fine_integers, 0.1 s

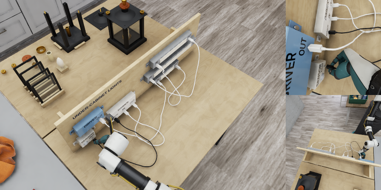R 614 -368 58, 76 30 -57, -23 -69 -68, 3, tips 16 33 124, 16 57 125, 6 45 63, -10 43 56, -22 42 51. Base. Camera 226 -82 1058, 27 -50 -82, -88 -47 0
61398,-36813,5771,-22588,6980,-9611,258,1580,3329,12409,1614,5650,12533,631,4523,6250,-1043,4308,5561,-2220,4230,5094,0,0,0

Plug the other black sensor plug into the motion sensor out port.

61861,-36804,5993,-22584,6986,-9599,0,1705,4250,12132,1771,4668,12201,626,4529,6250,-1062,4331,5541,-2179,4234,5102,1,5,0
